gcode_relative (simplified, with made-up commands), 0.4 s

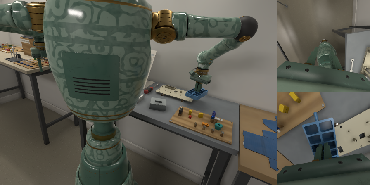R 260 -531 944, 0 -1 -100, 72 70 0, 4. L 254 387 1023, 0 0 -100, 61 -79 0, 38. Base. Camera -655 -142 1332, 91 -3 -42, 1 -100 7

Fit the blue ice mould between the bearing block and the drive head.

T1 G91 G1 X21.2 Y104.4 Z31.2 A0.0 B-0.5 C-12.7 S0.0
